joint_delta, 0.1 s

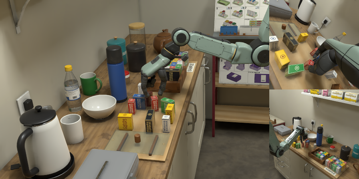R joints 0 11 100 9 -74 -14, 652 50 97, 4 1 -100, 97 25 4, 21, tips 20 28 149, 20 84 150, 8 52 90, -13 49 79. Torso joints 786. Camera 599 1454 776, 9 -90 -42, -99 -5 -9

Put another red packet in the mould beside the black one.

R501496483505521490499t500502500i500500500m500500500r501500500
